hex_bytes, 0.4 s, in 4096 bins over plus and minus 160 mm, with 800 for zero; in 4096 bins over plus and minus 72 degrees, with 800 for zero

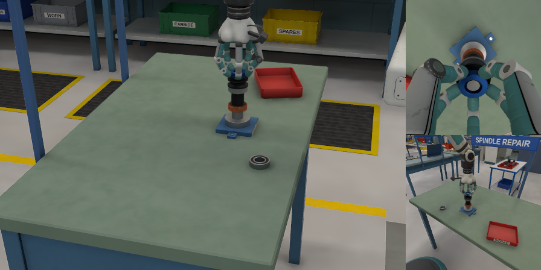R 85 555 1438, 0 100 0, -94 0 33, 35, tips 0 -26 145, 24 -8 145, 15 21 146, -15 21 145, -25 -8 146. Base. Camera 724, -1 46 89, 100 2 0

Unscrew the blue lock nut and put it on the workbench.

8037FE7FC8048032EADE0800800800800800800800800800800800800800800800800800800
